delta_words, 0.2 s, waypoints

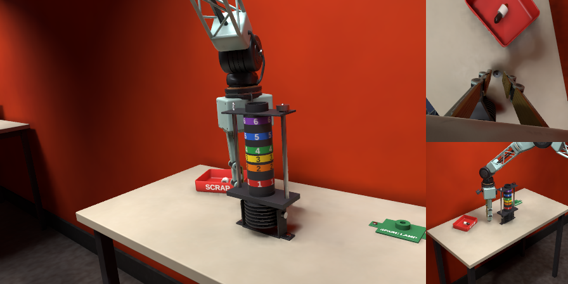R 67 329 854, 0 100 0, 95 0 30, 36. Camera 378, -2 22 97, 100 9 0

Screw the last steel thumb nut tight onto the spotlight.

R left 1 down 15 away 1
